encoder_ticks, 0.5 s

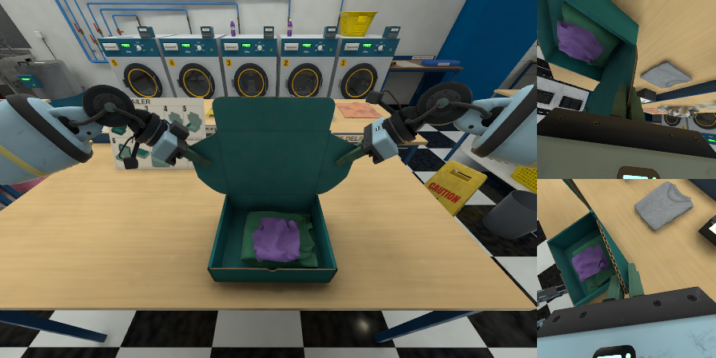R joints 129 54 -98 97 -62 56 -30, 574 -192 236, 25 60 -76, 92 -39 0, 8. L joints 113 50 -77 97 -75 65 -23, 573 167 231, 23 -59 -77, 93 38 -1, 4. Torso joints 419. Base. Head 0 42. Camera 191 0 513, 74 0 -67, 0 -100 0
3516,2659,930,3148,1338,2681,1706,8,3337,2617,1172,3149,1197,2786,1787,4,419,0,0,2048,2047,2526

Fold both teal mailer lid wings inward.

3548,2675,889,3212,1267,2625,1846,9,3344,2636,1152,3213,1122,2744,1928,9,422,0,0,2048,2047,2526
